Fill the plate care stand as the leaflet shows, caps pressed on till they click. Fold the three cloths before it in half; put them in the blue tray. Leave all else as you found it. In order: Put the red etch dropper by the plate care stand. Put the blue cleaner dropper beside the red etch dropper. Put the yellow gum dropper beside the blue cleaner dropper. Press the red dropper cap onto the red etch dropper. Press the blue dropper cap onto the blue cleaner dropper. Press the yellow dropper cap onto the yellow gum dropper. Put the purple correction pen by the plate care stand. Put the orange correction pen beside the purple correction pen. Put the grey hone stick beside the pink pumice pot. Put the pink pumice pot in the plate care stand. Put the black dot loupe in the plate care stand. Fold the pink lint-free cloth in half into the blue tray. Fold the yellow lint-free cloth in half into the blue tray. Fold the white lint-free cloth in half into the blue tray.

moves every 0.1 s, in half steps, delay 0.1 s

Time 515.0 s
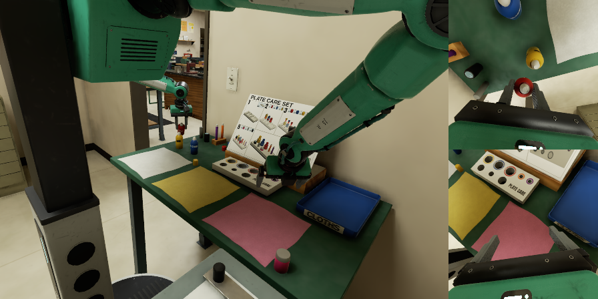C522 R545591411499583556600500503110e558480315 L447600568496598519404502471037e361516545

L522438466497466488500
L533466457497466488500
L541486451497464488500
L548494446497464488500
L548496446497464488500
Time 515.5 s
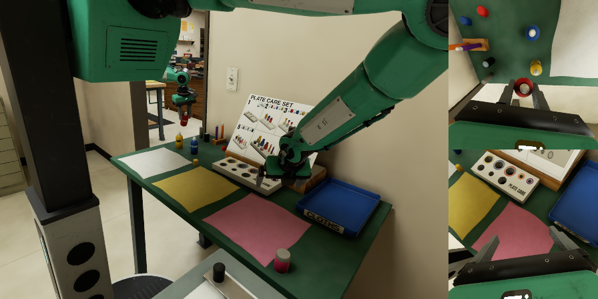C522 R545591411499583556600500503110e558480315 L456586557502599516422511439037e363518544

L548496446497466488500
L547496444496466486500
L548496446496466486500
L545496445497464488500
L546496446497464488500
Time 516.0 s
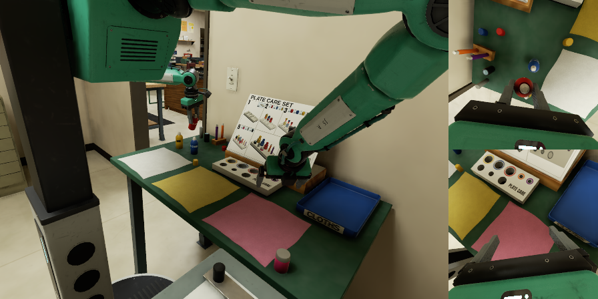C522 R545591411499583556600500503110e558480315 L470585542508599514448517416037e373528540

L548496446496466486500
L548496446496466486500
L546496446497466488500e546532475
L548496446497464488500
L552498446497464488500
